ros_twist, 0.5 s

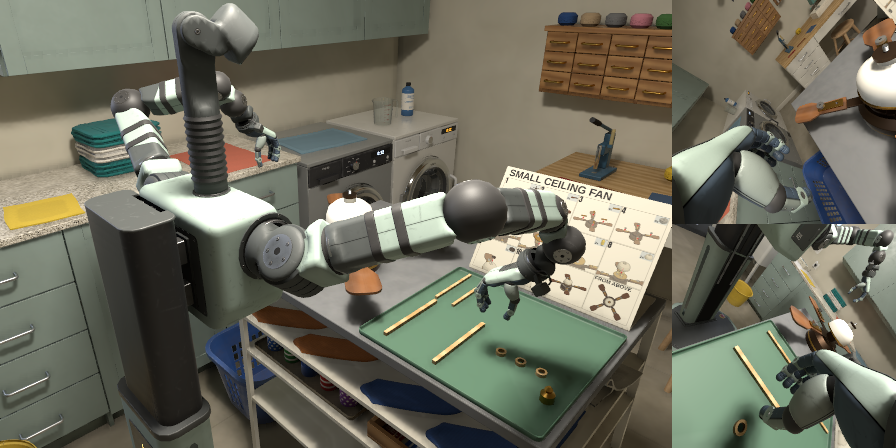R 428 -398 126, 0 1 -100, -11 99 1, 35, tips 13 16 104, 18 63 105, 4 64 105, -10 64 102. L 426 330 282, 0 0 -100, -99 -17 0, 48, tips 13 -9 104, 17 -70 106, 4 -70 105, -10 -71 103. Base. Camera -389 -785 712, 63 65 -42, 71 -70 -1

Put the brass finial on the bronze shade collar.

right_twist: {linear: {x: -0.045, y: -0.225, z: -0.060}, angular: {x: -0.02, y: 0.01, z: 0.55}}
right_gripper: {position: 0.035}
right_thumb: {thumb_x: 0.000, thumb_y: 0.000, thumb_z: 0.000}
right_index: {index_x: 0.000, index_y: 0.000, index_z: 0.000}
right_middle: {middle_x: 0.000, middle_y: 0.000, middle_z: 0.000}
right_ring: {ring_x: 0.000, ring_y: 0.000, ring_z: 0.000}
left_twist: {linear: {x: 0.000, y: 0.001, z: 0.000}, angular: {x: 0.00, y: 0.00, z: 0.00}}
left_gripper: {position: 0.048}
left_thumb: {thumb_x: 0.000, thumb_y: 0.000, thumb_z: 0.000}
left_index: {index_x: 0.000, index_y: 0.000, index_z: 0.000}
left_middle: {middle_x: 0.000, middle_y: 0.000, middle_z: 0.000}
left_ring: {ring_x: 0.000, ring_y: 0.000, ring_z: 0.000}
cmd_vel: {linear: {x: 0.000, y: 0.000}, angular: {z: 0.000}}
